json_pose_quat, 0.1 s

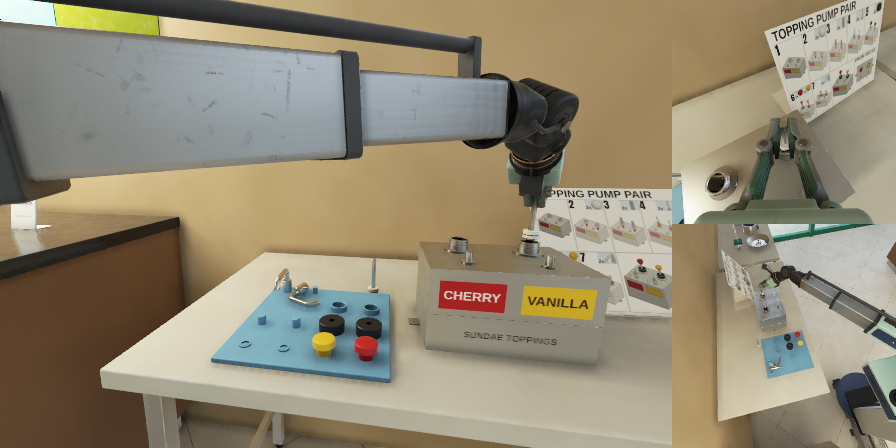R 781 674 1040, 38 73 -57, 89 -46 0, 9. Base. Camera 507 38 1100, -16 97 -19, 99 16 1
{"arm": {"position": [0.781, 0.674, 1.040], "rotation": [0.243, -0.756, -0.460, -0.396], "gripper": 0.009}, "base": [0.000, 0.000, 0.000]}

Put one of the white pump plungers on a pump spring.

{"arm": {"position": [0.781, 0.676, 1.038], "gripper": 0.000}}
